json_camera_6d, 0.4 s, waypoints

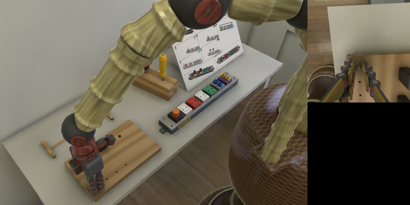R -187 258 909, -1 70 72, -68 -53 51, 17. Base. Camera 879, 0 -69 -72
{"arm": {"position": [-0.187, 0.258, 0.909], "rotation": [-0.732, 0.482, -0.481, -0.681, -0.528, 0.507], "gripper": 0.017}, "base": [0.000, 0.000, 0.000]}

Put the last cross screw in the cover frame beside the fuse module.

{"arm": {"position": [-0.186, 0.261, 0.912], "rotation": [-0.732, 0.481, -0.483, -0.681, -0.530, 0.505], "gripper": 0.017}, "base": [0.000, 0.000, 0.000]}
